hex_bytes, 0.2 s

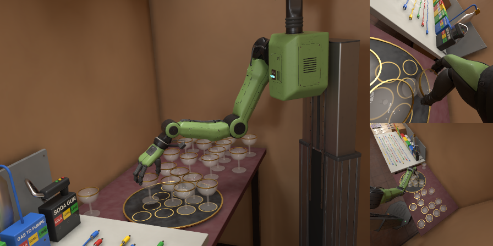R -199 641 1472, -20 95 23, -74 0 -68, 77, tips 15 0 125, 24 91 125, 6 93 125, -10 42 56. Base. Camera 774, -2 28 96, 100 8 0

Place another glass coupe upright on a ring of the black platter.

81B8098298008008005B5800800800800800800800800800800800800800800800
